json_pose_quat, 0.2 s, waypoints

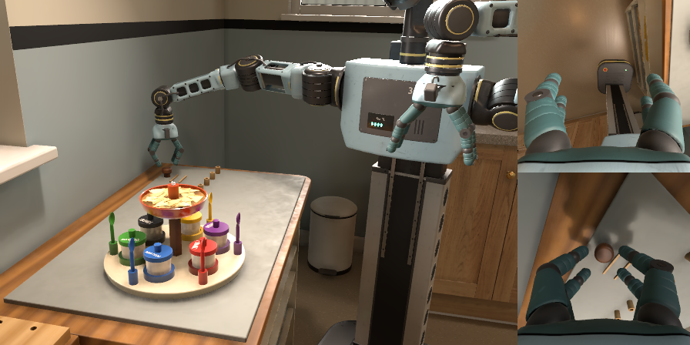R 125 -768 71, 0 0 -100, -80 61 0, 40, tips 19 -28 131, 19 28 131, -19 28 131, -19 -28 131. L 411 139 335, 0 0 -100, 0 -100 0, 112, tips 19 66 131, 19 -66 131, -19 -66 131, -19 66 131. Base. Camera 1254 290 561, -81 -49 -33, -52 85 2
{"right": {"position": [0.125, -0.768, 0.071], "rotation": [0.000, 0.444, -0.896, -0.001], "gripper": 0.040, "thumb": [0.019, -0.028, 0.131], "index": [0.019, 0.028, 0.131], "middle": [-0.019, 0.028, 0.131], "ring": [-0.019, -0.028, 0.131]}, "left": {"position": [0.411, 0.139, 0.335], "rotation": [0.001, -1.000, 0.000, 0.001], "gripper": 0.112, "thumb": [0.019, 0.066, 0.131], "index": [0.019, -0.066, 0.131], "middle": [-0.019, -0.066, 0.131], "ring": [-0.019, 0.066, 0.131]}, "base": [0.000, 0.000, 0.000]}

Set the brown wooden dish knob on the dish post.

{"right": {"position": [0.124, -0.768, 0.040], "rotation": [0.000, 0.446, -0.895, -0.001], "gripper": 0.025, "thumb": [0.019, -0.020, 0.131], "index": [0.019, 0.020, 0.131], "middle": [-0.019, 0.020, 0.131], "ring": [-0.019, -0.020, 0.131]}, "left": {"position": [0.411, 0.140, 0.335]}}
